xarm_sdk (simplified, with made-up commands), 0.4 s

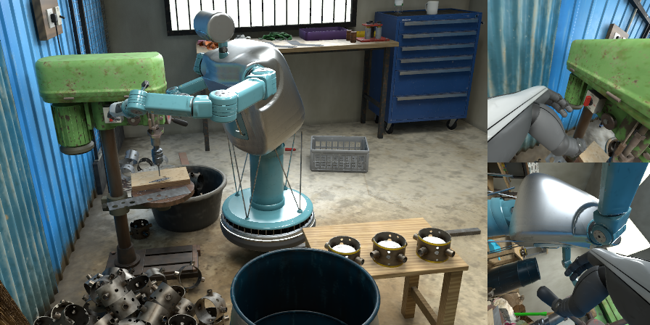R 256 -334 269, 46 73 -50, -30 66 69, 50, tips 15 14 124, 21 79 125, 4 79 126. L 647 39 409, -48 -66 -58, -79 61 -3, 56, tips 15 -12 124, 21 -83 125, 5 -82 125. Base. Camera 1139 1700 897, -47 -79 -38, -85 52 -4
right.set_servo_cartesian([256.3, -334.3, 268.6, 126.3, 31.6, 168.5])
right.set_gripper_position(440)
right.move_thumb(15.3, 14.4, 124.1)
right.move_index(21.3, 78.7, 125.3)
right.move_middle(4.0, 79.3, 125.5)
left.set_servo_cartesian([646.5, 38.9, 409.1, -177.2, -54.9, -129.6])
left.set_gripper_position(492)
left.move_thumb(14.7, -11.6, 124.0)
left.move_index(21.4, -82.6, 125.4)
left.move_middle(4.5, -81.9, 125.2)
base.move(0.0, 0.0, 0.0)

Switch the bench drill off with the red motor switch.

finish()
